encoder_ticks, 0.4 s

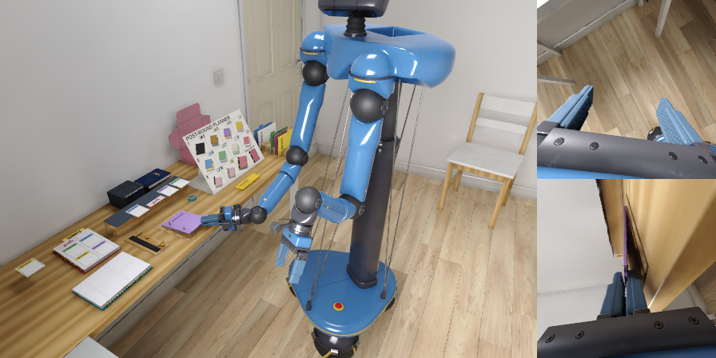R joints -36 17 53 -99 -52 17, 640 -26 25, 96 -27 -9, -11 -6 -99, 8. L joints 34 4 125 0 -102 149, 444 457 142, 39 25 -89, 10 -97 -23, 94. Torso joints 642. Base. Camera 687 1196 919, -22 -83 -51, -96 28 -4
1641,2242,2647,917,1454,2238,8,2432,2099,3470,2052,888,3746,94,642,0,0,2048

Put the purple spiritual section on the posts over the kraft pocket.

1629,2205,2708,938,1446,2208,9,2432,2098,3471,2053,887,3746,94,642,0,0,2048
